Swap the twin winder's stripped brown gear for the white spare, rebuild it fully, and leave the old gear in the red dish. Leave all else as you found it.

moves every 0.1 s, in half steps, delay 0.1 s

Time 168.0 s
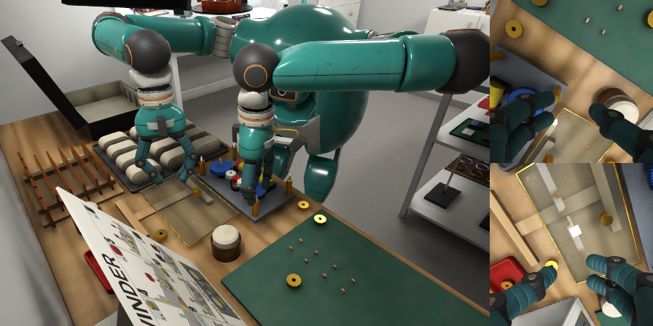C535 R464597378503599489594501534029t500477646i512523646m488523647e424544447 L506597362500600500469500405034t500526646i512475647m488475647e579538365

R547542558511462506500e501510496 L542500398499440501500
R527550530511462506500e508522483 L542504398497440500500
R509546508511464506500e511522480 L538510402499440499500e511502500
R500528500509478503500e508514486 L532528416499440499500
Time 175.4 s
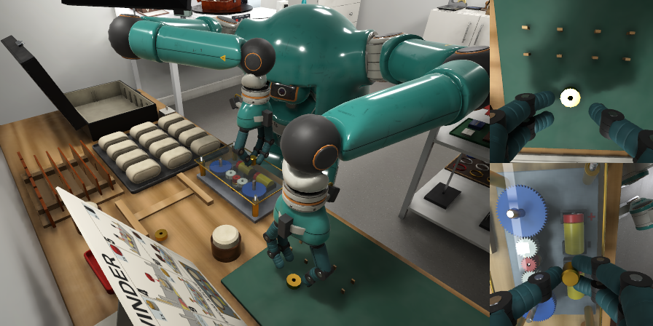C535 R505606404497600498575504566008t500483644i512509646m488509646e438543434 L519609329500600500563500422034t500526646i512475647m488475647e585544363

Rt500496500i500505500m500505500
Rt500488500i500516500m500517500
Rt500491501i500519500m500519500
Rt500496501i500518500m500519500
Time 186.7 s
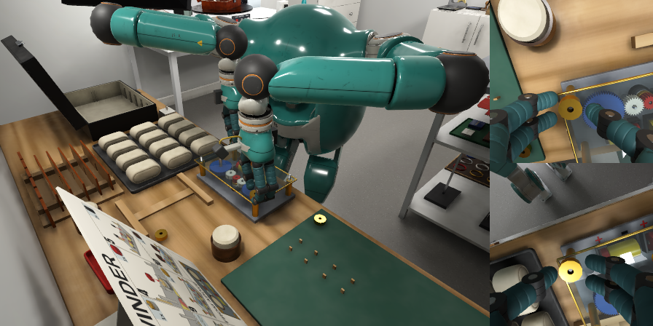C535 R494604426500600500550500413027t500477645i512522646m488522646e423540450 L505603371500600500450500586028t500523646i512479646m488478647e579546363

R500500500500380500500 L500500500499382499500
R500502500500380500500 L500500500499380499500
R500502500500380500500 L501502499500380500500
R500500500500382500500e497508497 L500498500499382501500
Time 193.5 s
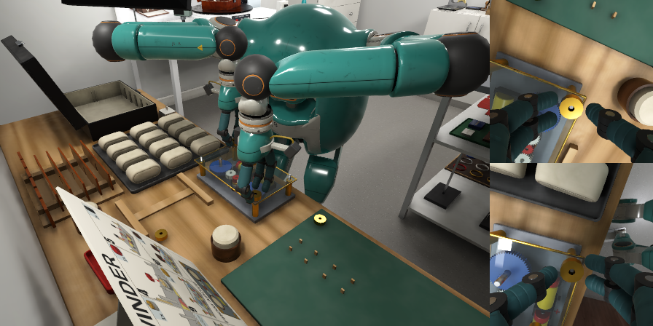C535 R494605426500600500542500591027t500478646i512521646m488521647e422549448 L505603371500600500458500409028t500523646i512479646m488478646e578539364

R500504500500382500500t500504500i500496500m500496500 L500504500500380500500t500496500i500504500m500504500
R500504500500382500500t500505500i500495500m500495500e499512499 L500504500500380500500t500495500e500482506
R500504500499388499500t500505500m500495500 L500504500499390499500t500495500i500504500m500504500
R500502500499428499500t500501500i500495500m500495500 L500502500499430499500t500499500i500504500m500504500
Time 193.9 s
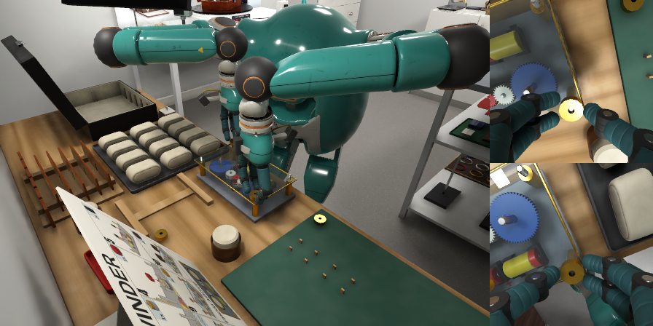C535 R494605426500600500458500591020t500481646i512518647m488518647e422552447 L505603371500600500543500410022t500520646i512482646m488481646e578537365

R499502501500474500500t500499500i500495500m500495500 L500502500500474500500i500504500m500504500
Ri500495500m500499500 L500500500i500504500m500504500
Ri500495500 Li500505500m500505500
R500500500500508500500t500505498i500498499m500497499 L500500500500508500500t500494498i500503499m500503499
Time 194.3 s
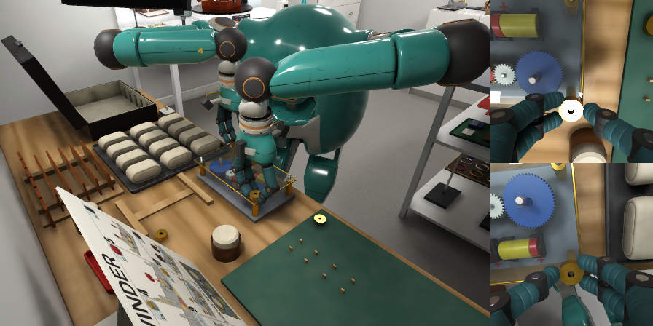C535 R494606426500600500440500580018t500480646i512514647m488515647e422554447 L504604371500600500561500420018t500520646i512485647m488484647e578535366

R501500499500548500500t500513496i500493497m500491497 L500500500500548500500t500485494i500508496m500508496
R501500499500594500500t500514495i500492496m500489496 L501500499500592500500t500478491i500514494m500514494
R500500500500616500500t500514495i500490496m500489496e499480504 L500500500501614501500t500479490i500515493m500515493
R500500500500618500500t500514494i500489495m500488495 L500500500501620501500t500480491m500515494
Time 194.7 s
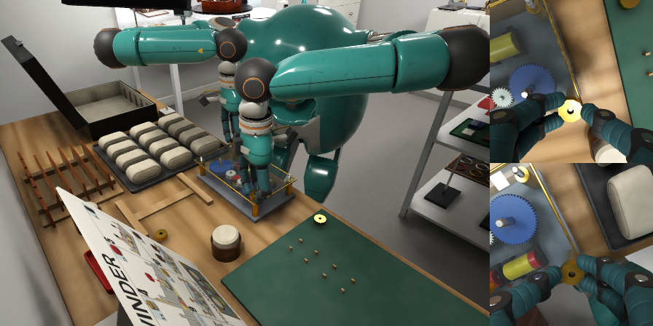C535 R494606426500600500481500598014t500482645i512513646m488514646e422553447 L505604371500600500520500402014t500517645i512486646m488486646e578537365

R500500500500618500500 L500500503500620500500i500515494
R500500500500620500500 L500498503500618500500e499506499
R500498500500620500500 L501498501500618500500
R501498499500620500500 L501500501501620501500
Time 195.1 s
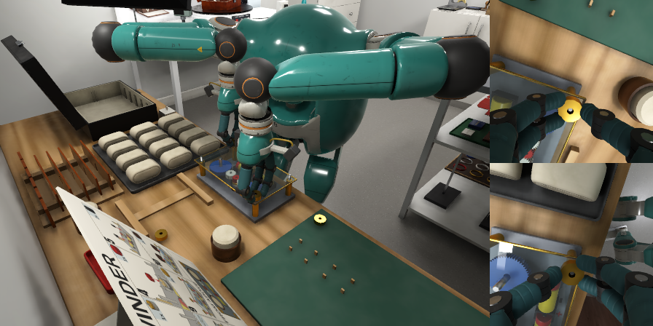C535 R493606426500600500563500577013t500483645i512513646m488514646e422549448 L504604371500600500438500422013t500517645i512486646m488486646e578540364

R501500499500620500500t500515494i500489495m500488495 L501500501503620500500
R501498499500620500500t500517493i500487495m500486495 L501498501500620500500
R501498499500618500500t500519492i500485494m500485494e501480501 L501498501500620500500e500504497
R501498499500618500500t500520491m500484494 L501500501500618500500
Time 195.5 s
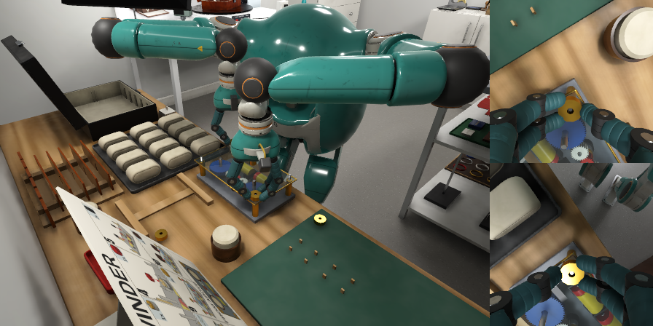C535 R494606426500600500600500500013t500483645i512513646m488513646e422547448 L504604371500600500400500499013t500517645i512486646m488486646e579543364

R501498499500620500500 L501500501501618501500
R500498497500620500500 L500500500501620501500
R500498497500620500500e501482504 L501498499500620500500e497504500
R500498497500620500500 L500498500500618500500
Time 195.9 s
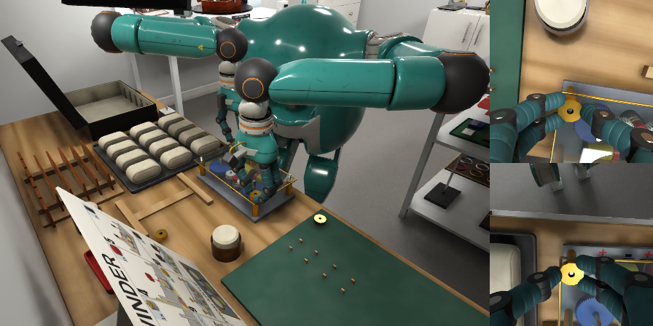C535 R494606426500600500564500423013t500483645i512512646m488513646e423544449 L505604371500600500435500576013t500517645i512486646m488486646e579546363

R500498497500620500500 L500500500501618501500
R500498497500620500500 L500500500501618501500
R499498499500620500500e503478506 L499498499500620500500
R499498499500618500500 L499498499500620500500e494504500
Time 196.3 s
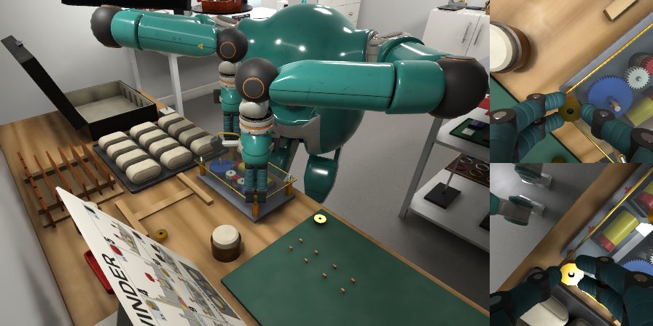C535 R494606426500600500481500402013t500483645i512512646m488513646e423541449 L505604371500600500517500599013t500517645i512486646m488486646e579547363

R499498499500618500500 L499500499503618500500
R499498499500620500500t500515493i500489495m500488495 L497500500503618500500t500485494i500511496m500511496
R499500499500620500500t500505498i500496498m500496498 L497498500501620501500t500495498i500504499m500504499
R500498500500612500500t500499500i500501500m500501500 L497498500501612501500t500501500i500499500m500499500e500500500
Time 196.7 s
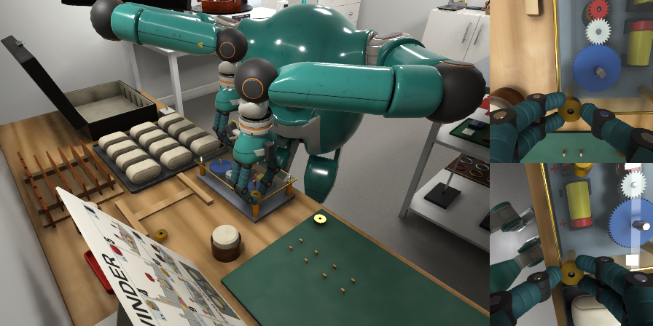C535 R494606426500600500412500452013t500482645i512512646m488513646e424537450 L505604371500600500586500550014t500517645i512487646m488486646e578549363

R500498500500570500500t500498500i500502500m500502500 L499500501500570500500t500502500i500498500m500498500
Rt500497500i500503500m500503500 Lt500502500i500496500m500496500
R500500500500504500500t500496500i500504500m500504500 L499500501500504500500t500502499i500496500m500496500
R500500500500492500500t500495500i500508500m500507500 L500500500500492500500
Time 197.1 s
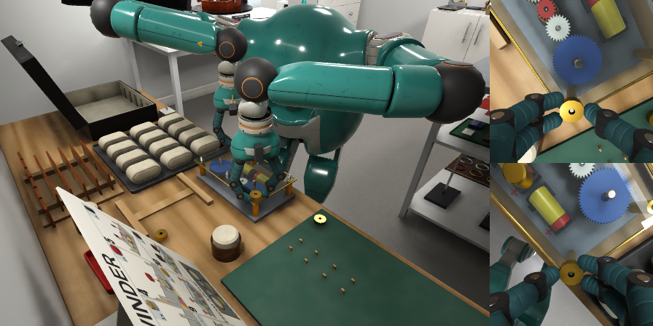C535 R494606426500600500400500492019t500479645i512515646m488516647e424535450 L505604371500600500599500510020t500521646i512484646m488483646e578549363

R500496500500452500500t500498500m500505500 L500496500500452500500t500501499i500498500
R500494500500408500500e499508499 L500494500500408500500
R500496500500384500500t500501500 L501494499500386500500i500497500m500498500
R500498500500380500500t500501500 L501498499499382499500t500500501m500498500
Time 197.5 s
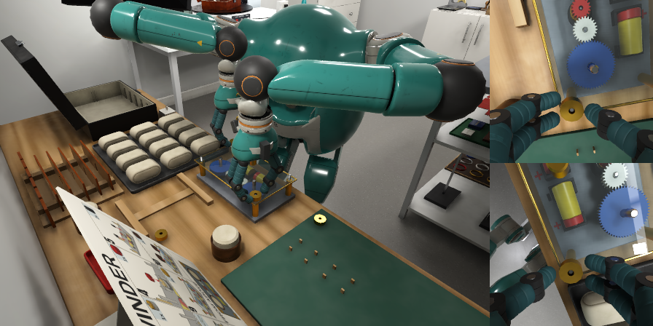C535 R494605426500600500414500449028t500476645i512522646m488521647e424536450 L504603371500600500585500553024t500522644i512481646m488481646e578549363

R500500500500380500500e496510499 L500500500499380499500m500498500
R500500500500382500500 L499500501500380500500t500501501m500498500
R500500500500382500500 L500500500500382500500
R500500500500380500500 L501502499499382499500i500499500e504486501
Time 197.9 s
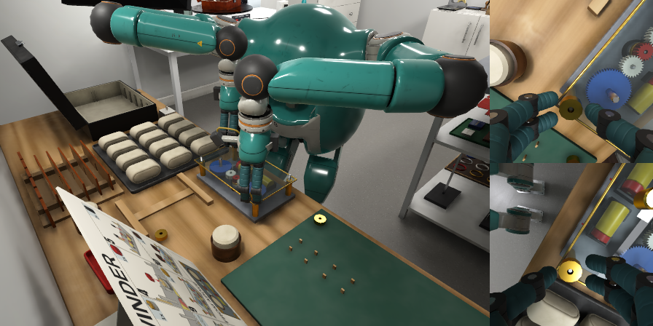C535 R494605426500600500485500401028t500477645i512522646m488522647e423539450 L504603371500600500513500599027t500523645i512479646m488479646e578547363

R500500500500380500500 L500500500499382499500
R501500501500382500500e497514497 L500498500499382499500
R500500500500382500500 L500500500500380500500
R500500500500380500500e500510497 L500500500499380501500
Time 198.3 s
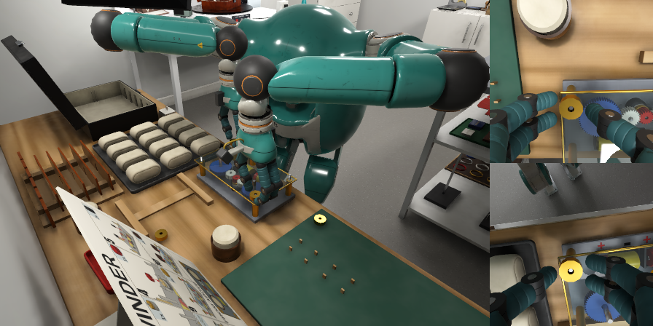C535 R494605426500600500566500425028t500477645i512522646m488522647e423543449 L505603371500600500433500574028t500523646i512478646m488478646e578545363

R500502500500380500500 L500500500499382499500
R500500500500380500500 L500498500499382499500
R500500500500382500500e499512499 L500500500499382499500e501488504
R500500500500382500500 L500500500500382500500
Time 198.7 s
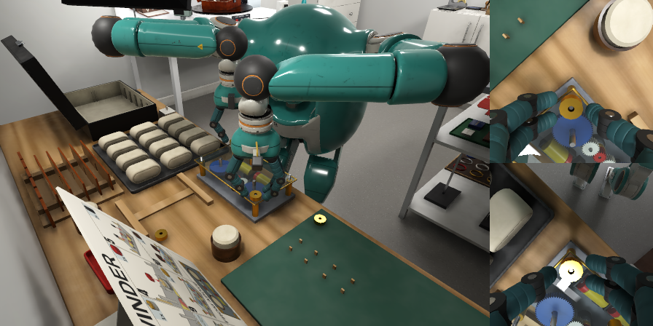C535 R494605426500600500600500504028t500477645i512522646m488522647e422546448 L505603371500600500400500496028t500523646i512478646m488478646e579543364

R500500500500380500500 L500500500500380500500
R499502501500380500500 L501504499499380499500e499484504
R500500500500382500500e497514497 L500498500499382499500
R500500500500382500500 L500498500500382500500
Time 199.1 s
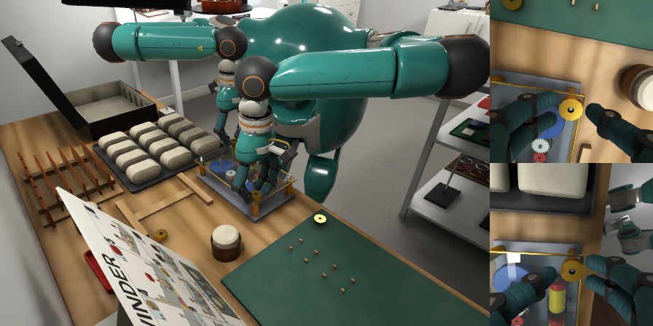C535 R494605426500600500561500580028t500477645i512522646m488522647e422550448 L505603371500600500440500420028t500523646i512478646m488478646e579540364

R501500499500380500500e500510497 L500500500500380500500
R500504500500380500500t500504500i500497500m500496500 L501504499499380499500t500496500i500503500m500503500
R500506500500380500500t500505500i500496500m500495500 L500504500499382499500t500495500i500504500m500504500
R499506501500388500500t500505500m500495500 L500506500499390499500t500495500i500504500
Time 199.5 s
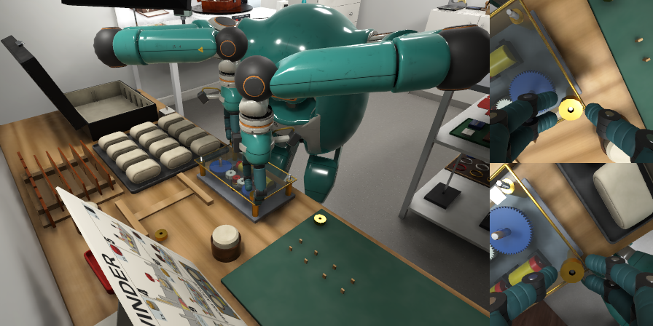C535 R494605426500600500477500597025t500479645i512521646m488520647e422552447 L505603371500600500523500403025t500521646i512479646m488479646e578537365

R500502500500430500500t500505500i500496500m500495500e497506500 L500502500500430500500t500495500i500504500m500504500
R501500501500474500500t500499500i500496501m500495500 L500500500500474500500t500500499i500504500m500504500
Ri500496501m500498500 Lt500501499i500504500m500504500
R499500501t500499499i500495500m500500499 Li500499500m500504500
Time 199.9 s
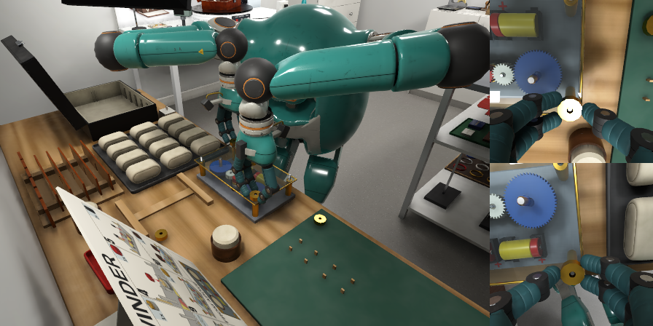C535 R494606426500600500439500579019t500480646i512517647m488516647e422555447 L505604371500600500561500421019t500519646i512483647m488484646e578536365

R500500500500508500500i500494499 L500500500500508500500i500499500m500505500
R500500500500548500500t500506498i500497498m500495498 L500502500500546500500t500497499i500503499m500502499e500500500
R500500500500590500500t500514496i500492497m500489497 L500502500501588501500t500490497i500509498m500506498
R500500500500610500500t500519493i500488495m500485495 L501500501501610501500t500487495i500511496m500508496
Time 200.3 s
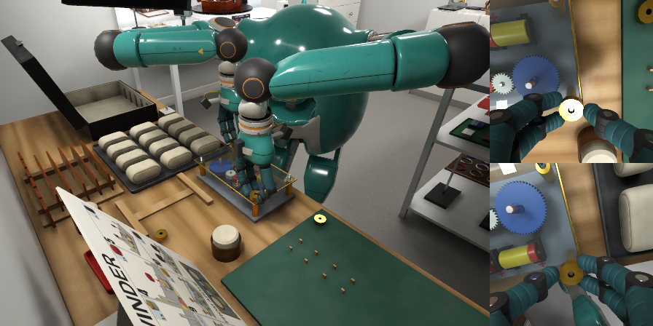C535 R493606426500600500459500591017t500480645i512514646m488515646e422554447 L504604371500600500541500409018t500520645i512484646m488486646e578536365

R501500499500614500500t500515494i500491496m500487495 L503500500500614500500t500490497i500507498m500506498
R500500500500616500500e500486503 L500500500500614500500t500489496i500508497m500508497
R500500500500614500500 L500498500500614500500t500487495i500509497m500510496
R500500500500614500500t500513495i500491497 L501500501501614501500e501506499
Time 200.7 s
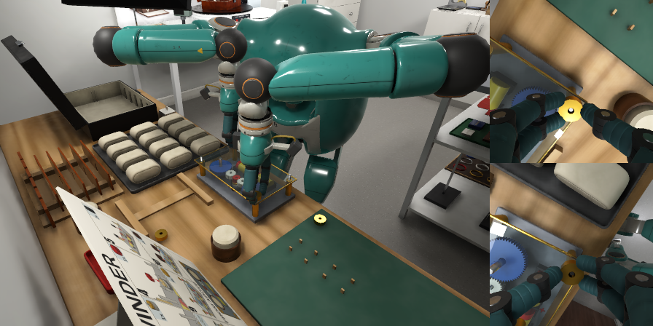C535 R493606426500600500541500591014t500483645i512513646m488514646e422552447 L504604371500600500460500408014t500518645i512486646m488487646e578540364

R501500499500616500500 L501500501501614501500t500488495
R501500499500614500500e500482503 L500498500500614500500t500486494i500510496m500511496
R501500499500614500500t500515494i500489496m500486495 L500500500500616500500t500483493i500512495m500512495
R501498499500616500500t500517493i500487495m500484494 L500500500501616501500t500488495i500509496m500509496
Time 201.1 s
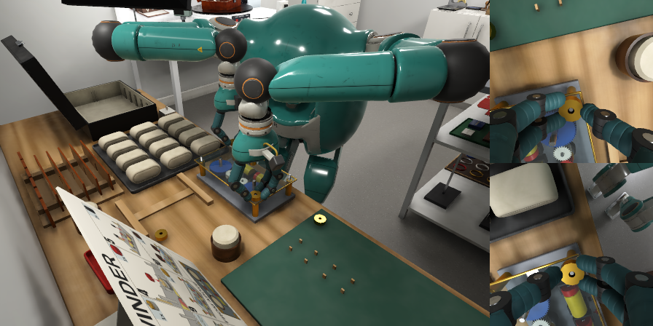C535 R494606426500600500595500530014t500483645i512513646m488514646e422549448 L504604371500600500405500469014t500517644i512486646m488487646e579542364

R501500499500616500500t500519491i500486494m500483493 L500500500501614501500
R500500497500614500500 L500498500500614500500e499506499
R500498497500614500500 L500500500500614500500i500509497
R500500497500614500500e501482501 L500500500501614501500
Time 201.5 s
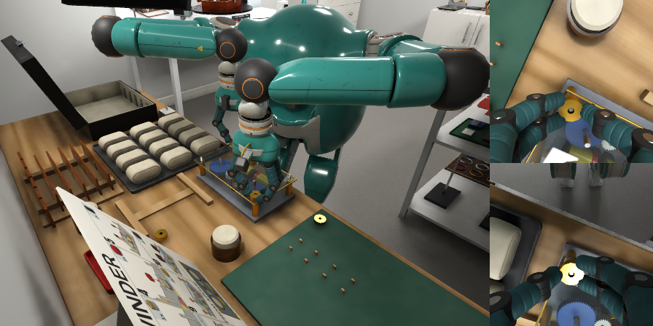C535 R494606426500600500586500449013t500483645i512512646m488513646e422546448 L505604371500600500414500551014t500517644i512486646m488487646e579544363

R500500497500616500500 L500498500501614501500
R500498497500616500500 L500498500500614500500
R499498499500614500500 L499500499500614500500e497502500
R499500499500614500500 L499500499501614501500
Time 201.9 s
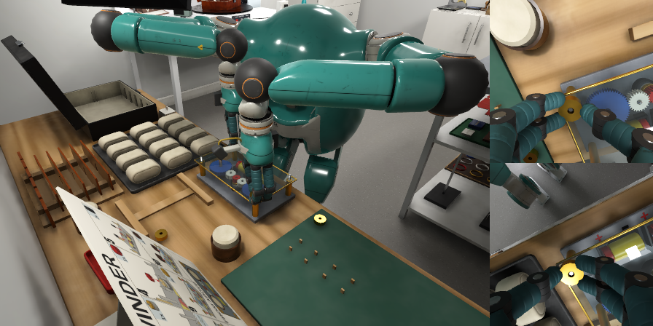C535 R494606426500600500518500402013t500482645i512512646m488513646e423543449 L505604371500600500480500598014t500517644i512486646m488487646e579547363

R499500499500608500500e501484504 L499498499501608501500t500487495i500510496m500510496
R499498499500568500500 L497498500500568500500t500485493i500511495m500511495
R499498499500526500500 L497498500500526500500t500483493i500513495m500513495
Lt500482492
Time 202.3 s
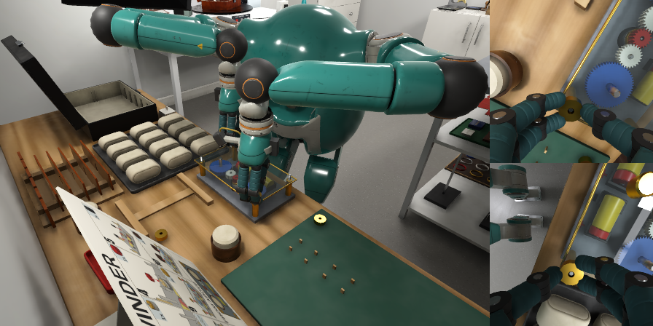C535 R494606426500600500458500409013t500482645i512512646m488513646e423541449 L505604371500600500540500592013t500517644i512486646m488487646e579548363

Li500513495
R499498499500506500500 L499498501500506500500
R499498499500538500500i500488495 L499498501500538500500
R499498499500566500500 L497500500501566501500
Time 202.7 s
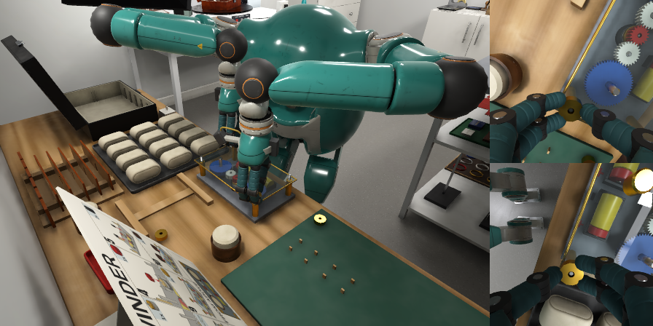C535 R494606426500600500453500412013t500482645i512512646m488513646e423541449 L505604371500600500546500589013t500517644i512486646m488488646e579548363

R499498499500552500500 L497500500501552501500
hold
R499500499500504500500 L497498500500504500500
hold
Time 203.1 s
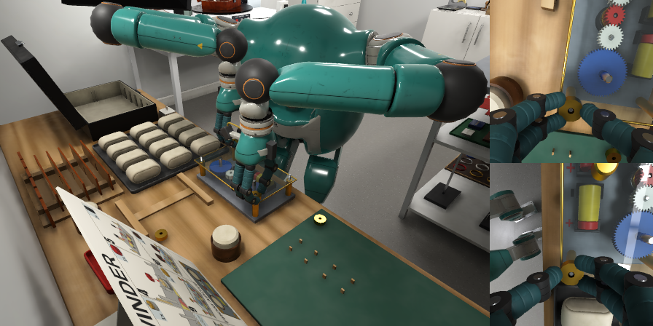C535 R494606426500600500430500429013t500482645i512511646m488513646e423540450 L505604371500600500569500572013t500517644i512486646m488488646e579549363

Rt500515494i500492497m500487495 Lt500486494i500510496m500510496
Rt500505498i500497499m500495498 Lt500495498i500504499m500503499
Rt500499500i500501500m500501500 Lt500501500i500499500m500499500
Rt500498500i500502500m500502500 Lt500502500i500498500m500498500
Rt500498500i500504500m500503500 Lt500503500i500497500m500496500
Rt500497500i500505500m500504500 L499500501t500503500i500496500m500496500
Rt500492500i500512500m500510500 Lt500507500i500491500m500489500
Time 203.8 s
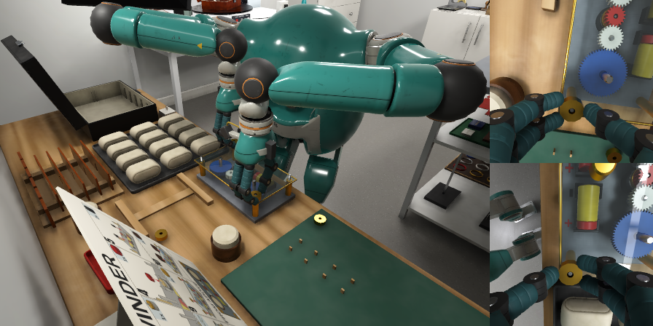C535 R494606426500600500429500429019t500479645i512514646m488516646e423540450 L505604371500600500569500572020t500521645i512484646m488485646e579549363

Rt500492500 Lm500488500
R501500501t500497500 Lt500503500m500492500
Ri500503501 Lm500497500
hold
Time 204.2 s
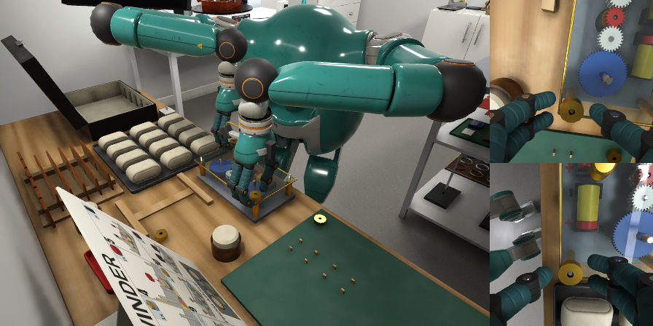C535 R494606426500600500429500429035t500472645i512525646m488525646e423540450 L504604371500600500569500572035t500527645i512476646m488474646e579549363

hold
Li500499501
R500498500
R500494500 L500498500
R497476497 L500490500
R493458490 L500482500500498500500
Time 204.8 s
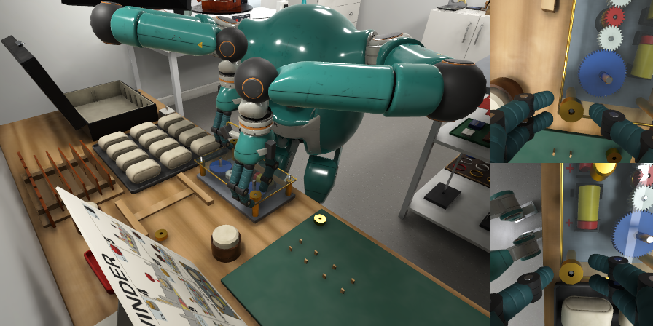C535 R494605426500600500429500429035t500473645i512525647m488525646e423539450 L505604371500600500569500572035t500526645i512475647m488474646e579549363

R479458462500494500500 L506478500500484500500
R463470432500486500500e499492507 L511478497500464500500
R453484414500482500500 L523482494500434497500e518478501
R447492406500478500500 L532484493500406497500e528480500
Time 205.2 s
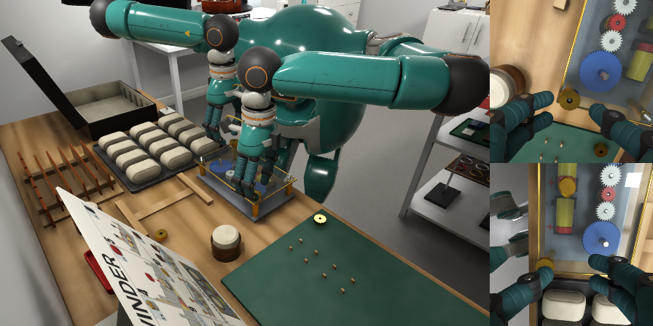C535 R488597416500600500434500425035t500473645i512525647m488525646e423537452 L506599371500600500555500584035t500526645i512475647m488474646e580546363

R446500404500476500500 L540490491500394500500e538482501
R446502404499476501500 L545494491500390500500
R446500404497476500500 L548496488499390499500
R447498403497476500500 L549496490499390499500
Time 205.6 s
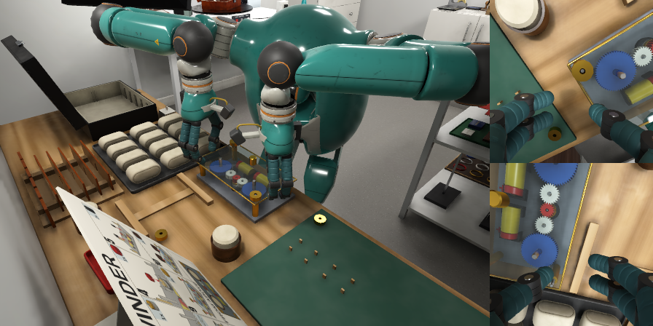C535 R476597395500600501448501415035t500473645i512525647m488525646e424540449 L515597369500600500480500598035t500526645i512475647m488474646e588543363

R446500404499476501500e528512463 L549500490500390500500
R447502403499474501500e534508460 L549502490500390500500
R448508404497474500500e539510457 L551504488500390497500
R450518408497476500500 L549508490500390497500
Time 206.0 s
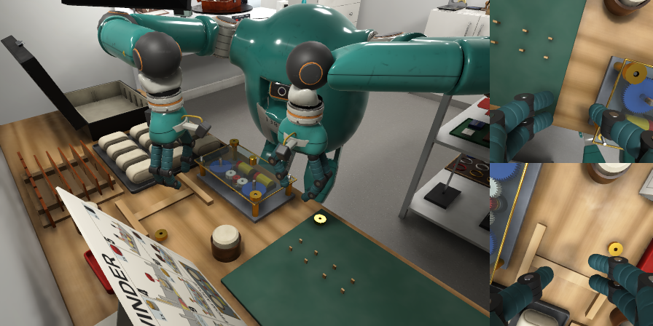C535 R465597374500600501464501407035t500473645i512525647m488525646e429543441 L526597367500600500415500553035t500526645i512475647m488474646e599540364

R460544430499476501500 L545514491500390500500
R476566453499476501500 L538520493500390500500e538498510
R489568477499476501500 L528526494499390499500e526494508
R497552492497478500500 L517528497500390497500
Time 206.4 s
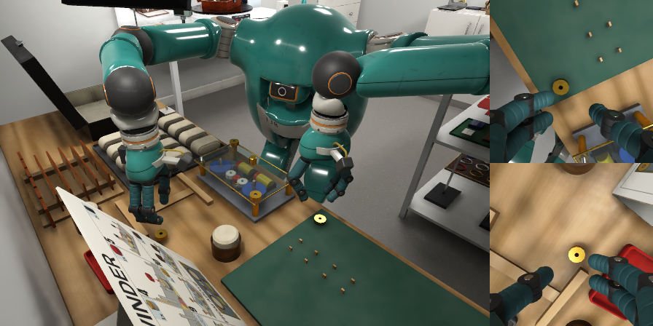C535 R457608361500600501481501402035t500473645i512525647m488525646e437549433 L535601365500600500403500474035t500526645i512475647m488474646e609540366

R499530499497486500500 L510530499500390497500
R500510500 L503528500499390499500
L500524500499390499500e499502499
L500518500500398500500e497498500
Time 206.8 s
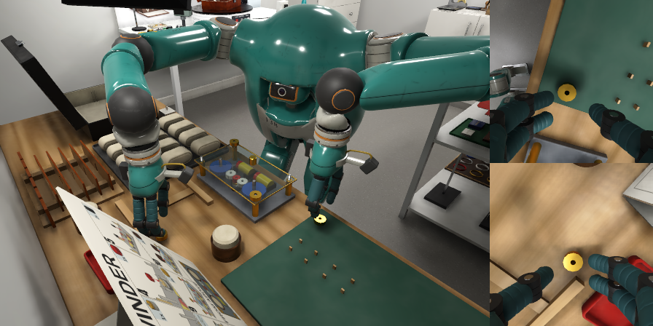C535 R457613360500600500490500401035t500473645i512525647m488525646e437553432 L537607364500600500452500412035t500526645i512475647m488474646e611540366

L500510500500434500500
L500504500
L500500500500496500500
L500500500
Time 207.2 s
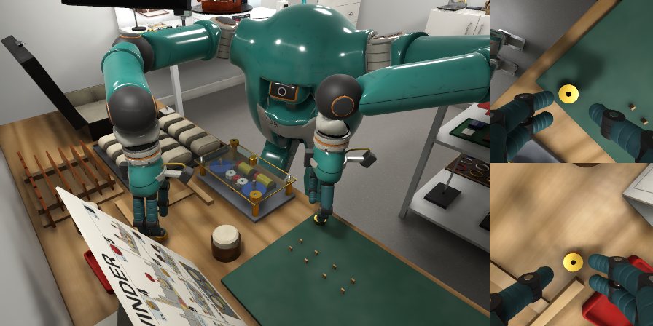C535 R457613360500600500490500401035t500473645i512525647m488525646e437553433 L537609364500600500490500401035t500526645i512475647m488474646e610540366

hold
R500502500 L500504500
R499518499 L506518503
R496534496t500504500i500495500m500496500 L509534506t500497501i500505500m500503501
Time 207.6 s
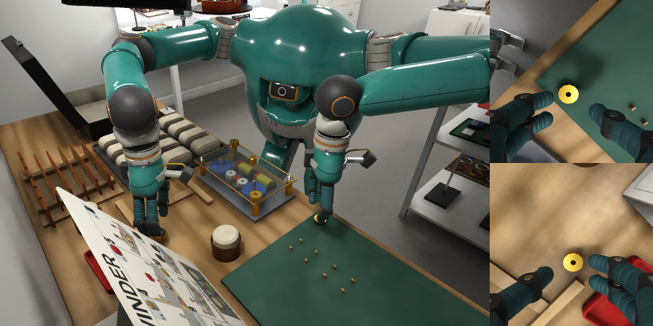C535 R457613360500600500490500401035t500473645i512525647m488525646e437553433 L537609364500600500490500400035t500526645i512475647m488474646e610540366

R497538497t500505500 L507538504t500496501i500506500m500504501
R499532499i500494500m500496500 L504532501t500496500m500504500
R500518500t500505500i500494500m500496500 L501518501t500494500i500506500m500506500
R500506500t500505500i500494500m500496500 Lt500494500i500506500m500506500
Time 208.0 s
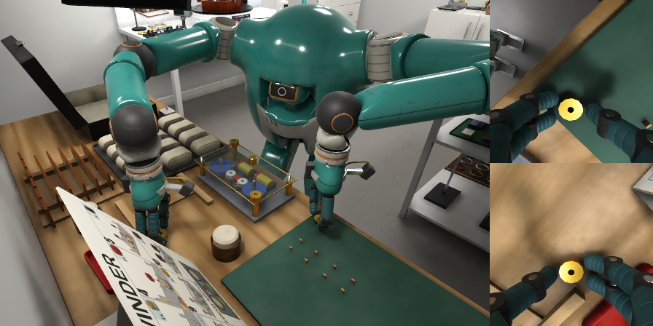C535 R456621360500600500490500401026t500478645i512520647m488521646e437557432 L538617365500600500490500400027t500523646i512480647m488478647e611543366

Rt500505500i500494500m500496500 Li500506500
Rt500505500i500494500m500496500 Lt500494500i500506500m500505500
Rt500499500i500499499m500496500 Lt500499500i500501500m500506500
R500502500m500496500 Li500501499m500506500
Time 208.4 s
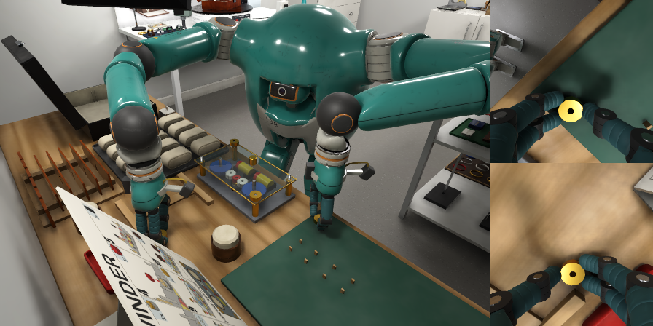C535 R457621360500600500490500401017t500482646i512515648m488517646e437558432 L538617365500600500490500400018t500519646i512484648m488484647e611543366

Ri500500499m500495500 Lt500495498i500505498m500502499
Rt500504499i500497499m500499500 Lt500490497i500508498m500504498
Rt500509497i500493498m500497498 Lt500485495i500510497m500507497
Rt500513496i500491498m500495498 Lt500487495m500507497
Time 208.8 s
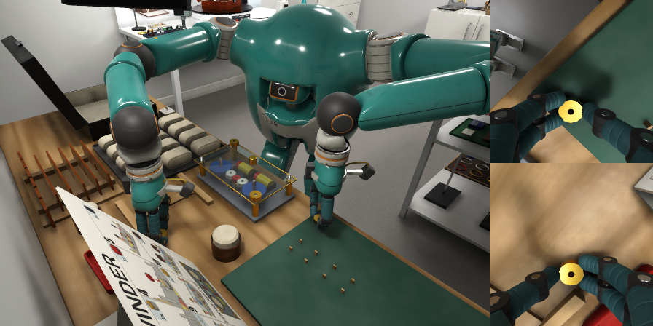C535 R457621360500600500490500401017t500481645i512515646m488515647e437558432 L538617365500600500490500400015t500518646i512486647m488485647e611544366

R500486500500492500500i500491497m500494497 L500488500t500487494i500510496m500509496
R500462500500480500500 L500466500t500487495
R500432500500452500500m500493497e501460504 L499436499500502500500t500488495
R501408501500418500500e506448503 L497414503
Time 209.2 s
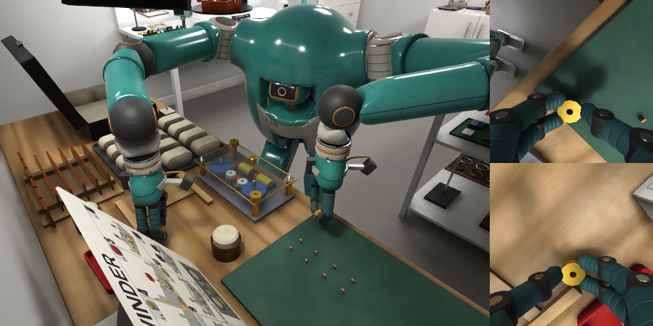C535 R457616360500600500501500400014t500483645i512514647m488515646e437556432 L538612365500600500490500401014t500516645i512486647m488485646e612542366

R507404521500396500500i500490496 L486412520
R520420554499390499500t500511496m500492497 L469428551e472462503
R527448583499388499500 L455454574500502500500e452470497
R533472600499388501500 L450478582e438478495
